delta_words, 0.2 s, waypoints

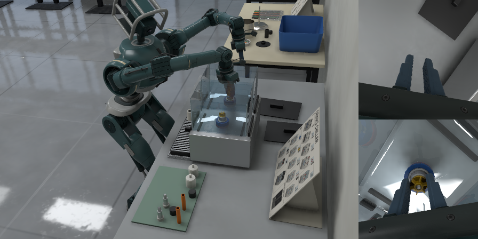R 179 934 1638, 15 99 9, 56 -1 -83, 27. L 273 915 1933, 13 99 -4, -2 -3 -100, 18. Base. Camera 1158, -4 55 84, 100 7 0

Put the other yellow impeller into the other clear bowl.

R right 0 open 11 L right 0 B500500500
